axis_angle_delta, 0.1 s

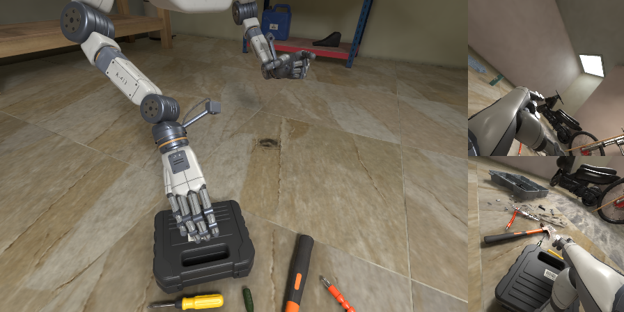R 446 -244 104, 16 23 -96, 92 -40 5, 96, tips 15 -36 106, 21 130 107, 4 131 108, -13 131 104, -30 123 86. L 324 105 326, 48 -86 15, -80 -50 -33, 72, tips 15 12 123, 15 -106 124, 6 -44 75, -10 -40 66, -21 -39 60. Camera 763 -429 490, -64 51 -57, 61 79 2

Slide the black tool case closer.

right position: 0.0 0.0 -0.3; thumb: 0.0 0.0 0.0; middle: 0.0 0.0 0.0; ring: 0.0 0.0 0.0; little: -0.1 0.1 -0.2
left position: 0.0 0.0 -0.2; gripper: 7.2; thumb: 0.0 0.0 0.0; index: 0.0 0.0 0.0; middle: 0.0 0.1 0.1; ring: 0.0 0.0 0.0; little: 0.0 0.0 0.1
